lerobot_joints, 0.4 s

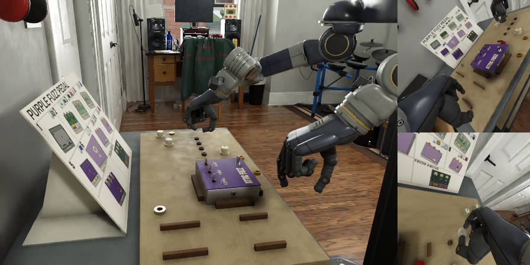R joints 36 69 -82 102 33 -106 92, 512 -178 90, -1 1 -100, 78 -63 -2, 9, tips 18 30 107, 18 63 108, 6 45 63, -10 42 56, -22 42 51. L joints 80 58 -75 128 62 -82 12, 397 225 131, 2 -1 -100, -91 42 -2, 28, tips 15 -17 124, 15 -76 125, 6 -43 74, -10 -40 66, -21 -39 59. Torso joints 485. Base. Camera 669 680 405, -17 -93 -34, -99 17 1
{"right_j1.pos": 35.9, "right_j2.pos": 68.7, "right_j3.pos": -82.2, "right_j4.pos": 101.5, "right_j5.pos": 33.3, "right_j6.pos": -105.5, "right_j7.pos": 92.2, "right_grip.pos": 9, "right_thumb_x.pos": 17.5, "right_thumb_y.pos": 29.9, "right_thumb_z.pos": 106.8, "right_index_x.pos": 18.2, "right_index_y.pos": 62.6, "right_index_z.pos": 107.6, "right_middle_x.pos": 6.3, "right_middle_y.pos": 44.8, "right_middle_z.pos": 62.8, "right_ring_x.pos": -9.7, "right_ring_y.pos": 42.0, "right_ring_z.pos": 56.0, "right_little_x.pos": -22.0, "right_little_y.pos": 42.0, "right_little_z.pos": 50.6, "left_j1.pos": 80.4, "left_j2.pos": 57.9, "left_j3.pos": -75.3, "left_j4.pos": 127.8, "left_j5.pos": 62.3, "left_j6.pos": -82.1, "left_j7.pos": 11.8, "left_grip.pos": 29, "left_thumb_x.pos": 14.9, "left_thumb_y.pos": -17.2, "left_thumb_z.pos": 124.2, "left_index_x.pos": 14.8, "left_index_y.pos": -76.2, "left_index_z.pos": 125.5, "left_middle_x.pos": 6.5, "left_middle_y.pos": -43.3, "left_middle_z.pos": 74.4, "left_ring_x.pos": -9.6, "left_ring_y.pos": -39.9, "left_ring_z.pos": 65.9, "left_little_x.pos": -21.2, "left_little_y.pos": -38.7, "left_little_z.pos": 59.2, "t1.pos": 485.3, "forward.pos": 0.0, "left.pos": 0.0, "turn_left.pos": 0.0}

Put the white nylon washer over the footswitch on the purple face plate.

{"right_j1.pos": 28.1, "right_j2.pos": 69.5, "right_j3.pos": -85.2, "right_j4.pos": 108.5, "right_j5.pos": 35.1, "right_j6.pos": -101.3, "right_j7.pos": 87.4, "right_grip.pos": 0, "right_thumb_x.pos": 17.8, "right_thumb_y.pos": 35.9, "right_thumb_z.pos": 103.6, "right_index_x.pos": 19.2, "right_index_y.pos": 56.2, "right_index_z.pos": 104.8, "right_middle_x.pos": 6.3, "right_middle_y.pos": 44.8, "right_middle_z.pos": 62.8, "right_ring_x.pos": -9.8, "right_ring_y.pos": 42.2, "right_ring_z.pos": 55.9, "right_little_x.pos": -21.5, "right_little_y.pos": 41.5, "right_little_z.pos": 50.8, "left_j1.pos": 80.4, "left_j2.pos": 57.9, "left_j3.pos": -75.3, "left_j4.pos": 127.8, "left_j5.pos": 62.4, "left_j6.pos": -82.1, "left_j7.pos": 11.8, "left_grip.pos": 29, "left_thumb_x.pos": 15.0, "left_thumb_y.pos": -17.8, "left_thumb_z.pos": 124.4, "left_index_x.pos": 14.8, "left_index_y.pos": -76.3, "left_index_z.pos": 125.5, "left_middle_x.pos": 6.5, "left_middle_y.pos": -43.3, "left_middle_z.pos": 74.6, "left_ring_x.pos": -9.7, "left_ring_y.pos": -39.8, "left_ring_z.pos": 65.8, "left_little_x.pos": -21.0, "left_little_y.pos": -38.7, "left_little_z.pos": 59.3, "t1.pos": 485.0, "forward.pos": -0.1, "left.pos": 0.0, "turn_left.pos": 0.0}
